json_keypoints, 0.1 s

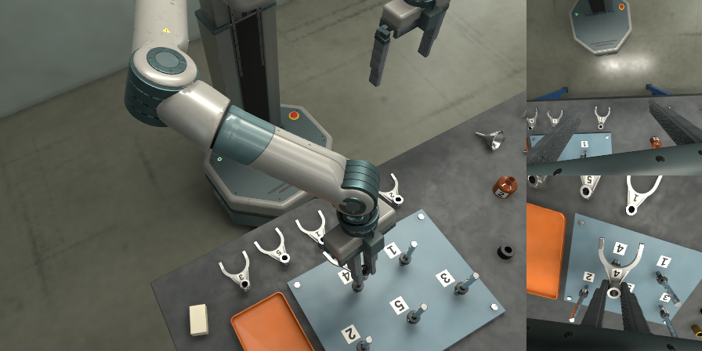R 792 -260 137, 26 1 -97, -4 100 0, 23. L 520 46 301, 0 0 -100, 0 100 0, 128. Camera 940 -533 979, -46 24 -86, 56 83 -7
{"right": {"points": [760.9, -261.0, 252.6, 792.6, -281.4, 136.7, 791.1, -238.6, 136.7]}, "left": {"points": [519.9, 46.3, 420.8, 519.7, 120.4, 300.9, 519.8, -27.6, 300.7]}}

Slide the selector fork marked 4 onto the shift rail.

{"right": {"points": [761.1, -260.7, 216.8, 792.7, -270.0, 101.0, 792.0, -250.0, 100.9]}, "left": {"points": [520.2, 46.1, 420.4, 520.0, 120.2, 300.5, 520.1, -27.8, 300.3]}}
